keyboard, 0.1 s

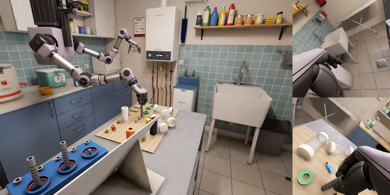R -25 378 975, 0 100 1, 90 0 -44, 12, tips 15 31 125, 21 57 126, 5 59 126, -11 40 66, -27 37 60. L -130 73 1671, 0 100 0, -100 0 0, 96, tips 15 12 123, 26 -105 124, 5 -106 125, -16 -106 122, -40 -102 103. Base. Camera 496, 0 33 94, 100 -1 0

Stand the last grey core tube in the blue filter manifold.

R> x12 thumb 0 7 -3 index -1 -4 -1 middle 0 -3 -2 ring 0 0 -1 little 0 0 -1
